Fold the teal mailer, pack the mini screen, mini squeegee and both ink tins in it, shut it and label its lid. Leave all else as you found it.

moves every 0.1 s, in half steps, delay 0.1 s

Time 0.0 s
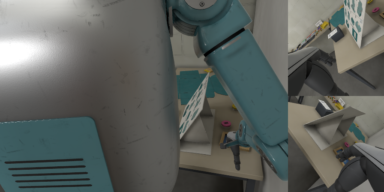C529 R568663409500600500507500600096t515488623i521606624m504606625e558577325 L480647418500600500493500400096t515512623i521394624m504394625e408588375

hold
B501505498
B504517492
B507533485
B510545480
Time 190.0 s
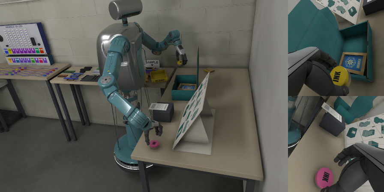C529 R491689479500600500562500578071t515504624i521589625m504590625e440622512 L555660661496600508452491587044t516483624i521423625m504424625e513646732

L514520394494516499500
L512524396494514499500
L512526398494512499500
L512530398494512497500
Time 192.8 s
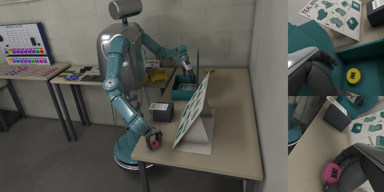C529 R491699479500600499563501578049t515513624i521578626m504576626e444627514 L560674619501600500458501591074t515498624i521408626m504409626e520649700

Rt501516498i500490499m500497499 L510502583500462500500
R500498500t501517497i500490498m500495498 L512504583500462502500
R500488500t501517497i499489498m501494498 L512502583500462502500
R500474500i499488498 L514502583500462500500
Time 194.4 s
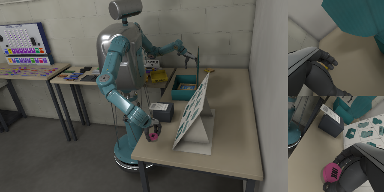C529 R491686479500600499563501578045t515515624i521576625m504576625e438620511 L582681687500600499400500502076t515498624i521408626m504408626e501654732

L594526549502468500500
L594528547500468498500
L596528547500468498500
L596528547500470498500
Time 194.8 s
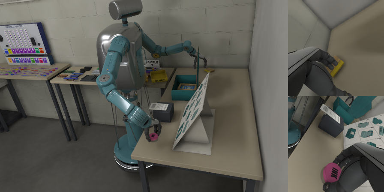C529 R491686479500600499563501578045t515515624i521576625m504576625e438620511 L601687698500600499403499478076t515498624i521408626m504408626e511651725

L594526545502470498500
L588524542502470498500
L557514525502482498500
L523504509
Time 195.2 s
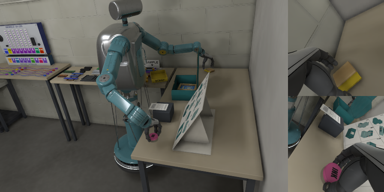C529 R491686479500600499563501578045t515515624i521576625m504576625e438620511 L620692707500600500410499457076t515498624i521408626m504408626e525643714

hold
L500498498500500498500
hold
hold
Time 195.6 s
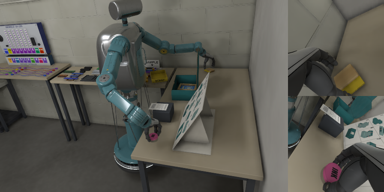C529 R491686479500600499563501578045t515515624i521576625m504576625e438620511 L621692708501600500410500456076t515498624i521408626m504408626e527640713

R517490540 Lt500503500i500498500m501497500
R536480580500498500500 Lt500504500i500497500m501496500
R540474598
R542474598502498500500
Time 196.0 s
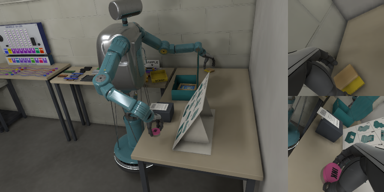C529 R495684489500600499562501578045t515515624i521576625m504576625e433619512 L621692708501600500410501456081t515502624i521405626m504405626e527641713

R542476600e477502509
R544476600e488498503
R542478600502498498500e496498500
R542480600e507494495
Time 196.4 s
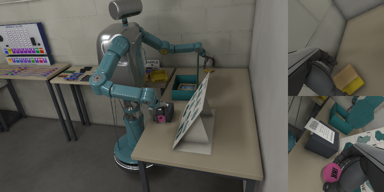C529 R504679511499600499561501579045t515515624i521576625m504576625e428620514 L621692708501600500410501456083t515502624i521405626m505404626e527640712

R542482600502498500500e515492492
R542484600e527486487
R544488600502498498500
R544492600
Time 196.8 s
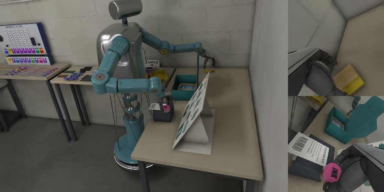C529 R513675532499600500560501580045t515515624i521576625m504576625e431618512 L621692708501600500410501456083t515502624i521405626m505404626e527640712

R544494596500498500500
R539496592e556514495
R541496592e550566516
R544496598502498498500
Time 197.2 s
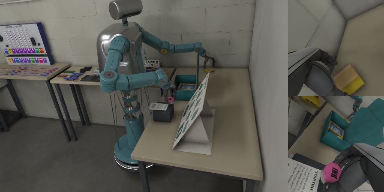C529 R521674550499600499559501580045t515515624i521576625m504576625e442615509 L621692708501600500410501456083t515502624i521405626m505404626e527640712

R544496600
R544496601502498500500
R544496601
R544496600500498498500
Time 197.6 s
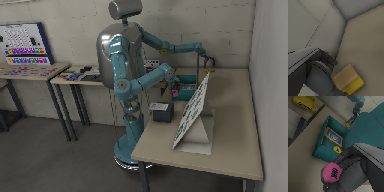C529 R531674574499600500558500581045t515515624i521576625m504576625e456633517 L621692708501600500410501456083t515502624i521405626m505404626e527640712

R542498600
R542500600500498500500
R542502600
R542508598502498500500
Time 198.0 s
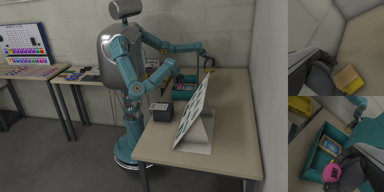C529 R541674595499600499557501582045t515515624i521576625m504576625e473644530 L621692708501600500410501456083t515502624i521405626m505404626e527640712

R533534577
R520566550500498498500
R509592525
R503602508
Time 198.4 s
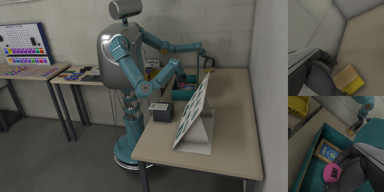C529 R547683610500600499556501583045t515515624i521576625m504576625e483650543 L621692708501600500410501456083t515502624i521405626m505404626e527640712

R500582498
R498550496
R500522498
hold
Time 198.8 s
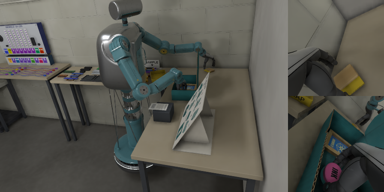C529 R547698610500600500556500583045t515515624i521576625m504576625e479654546 L621692707501600500410501456083t515502624i521405626m505404626e527640712

hold
Rt500514498i500491499m500495499 L502516498500500502500t500498500m500501500
Rt500506500i500496500m500498500 L504532498t500495500i500504500m500504500
Rt500499500i500501500m500501500 L504538498t500495500
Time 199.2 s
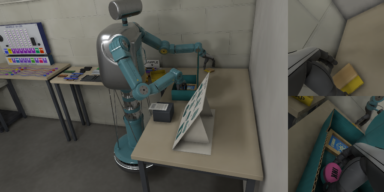C529 R547698610500600499556500583046t515515624i521576625m504576625e478654546 L621695707500600500410500456081t515501624i521405626m505405626e527640712

R498496500t500499500m500501500 L502534500t500495500i500504500m500504500
R498458500t500499500i500502500m500502500 L500522500t500495500i500504500m500505500
R498414498502502500500t500498500i500502500m500502500 Lt500495500i500504500m500505500
R497394494502502502500t500496500i500505500m500506500 Lt500496500i500504500m500505500
